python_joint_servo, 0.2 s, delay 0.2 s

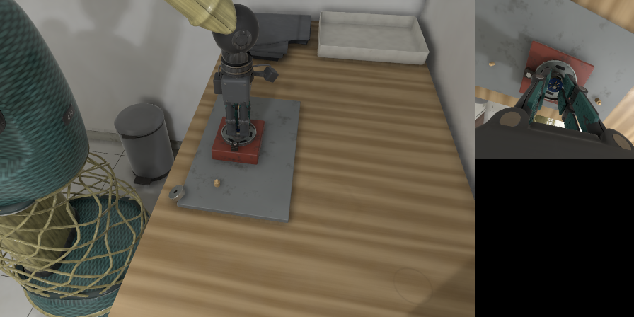R joints 157 -4 15 113 -4 -44 22, 648 -68 80, 0 0 -100, -7 -100 0, 24. Torso joints 468. Camera 678 -658 601, -4 68 -74, 100 3 -3
arm.servo_j([2.744, -0.068, 0.266, 1.970, -0.063, -0.769, 0.390])
arm.gripper.move(0.024)
torso.move(0.468)

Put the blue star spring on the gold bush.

arm.gripper.move(0.034)
